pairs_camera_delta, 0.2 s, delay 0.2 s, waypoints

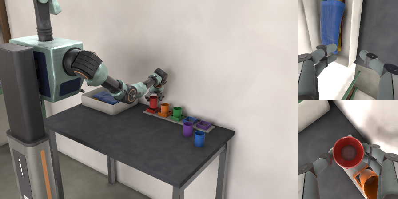R 28 0 1966, -15 59 79, 95 -12 27, 45, tips 0 -31 145, 12 31 147, -12 30 147. L -407 -78 1968, 35 66 67, -52 73 -45, 46, tips 0 32 145, 12 -31 146, -12 -31 147. Base. Camera 844, -1 -92 -38

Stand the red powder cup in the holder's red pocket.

R: position x=+1 y=+16 z=+7 rotation rx=+0.4 ry=+0.5 rz=+0.1 grip=-14 thumb thumb_x=+0 thumb_y=+10 thumb_z=-2 index index_x=+0 index_y=-8 index_z=-1 middle middle_x=+0 middle_y=-6 middle_z=-1 | L: position x=+0 y=+0 z=+0 grip=+1 thumb thumb_x=+0 thumb_y=+0 thumb_z=+0 index index_x=+0 index_y=+0 index_z=+0 middle middle_x=+0 middle_y=+0 middle_z=-1 | base forward=-1 left=+1 turn_left=+0.0
